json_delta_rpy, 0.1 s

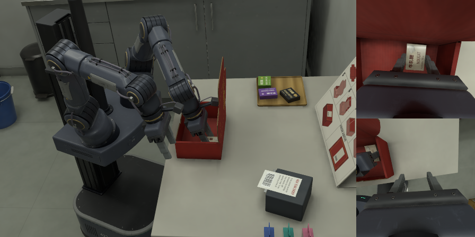R 526 -315 980, 24 8 -97, 32 -95 0, 60. L 549 -101 846, 33 13 -93, 35 -94 0, 50. Base. Camera 1131 -1152 1885, -44 66 -61, 87 48 -10

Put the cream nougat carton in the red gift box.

{"left": {"grip": 0.59}}
